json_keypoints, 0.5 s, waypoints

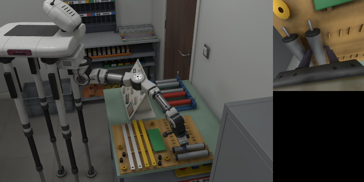R 880 -310 35, 25 7 -97, -26 97 0, 48. Base. Camera 705 -1463 1169, -7 84 -54, 100 7 -2
{"arm": {"points": [850.1, -318.1, 151.0, 888.4, -342.9, 34.9, 870.8, -277.0, 35.0]}, "base": [0.0, 0.0, 0.000]}

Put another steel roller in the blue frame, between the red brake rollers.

{"arm": {"points": [849.9, -317.2, 144.5, 885.6, -331.9, 28.4, 873.4, -286.3, 28.5]}, "base": [0.0, 0.1, 0.000]}
